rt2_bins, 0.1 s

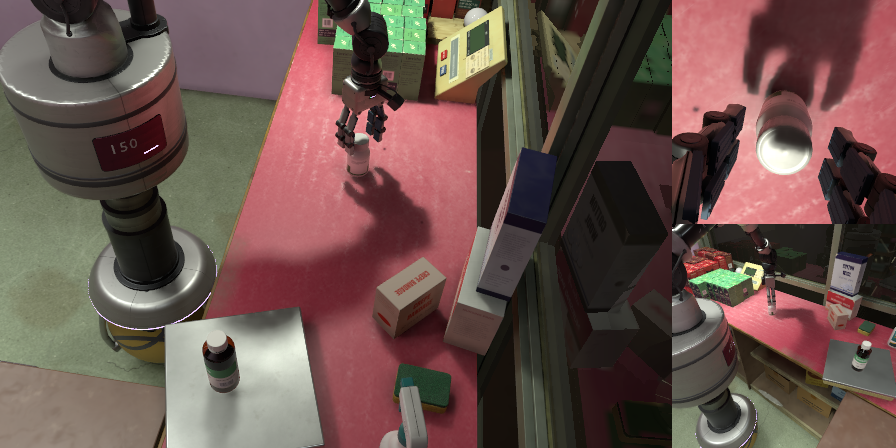R 347 451 105, 0 0 -100, 0 -100 0, 68. Camera 1164 -260 1031, -52 41 -75, 59 81 4

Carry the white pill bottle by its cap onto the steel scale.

0 128 128 128 128 128 128 186
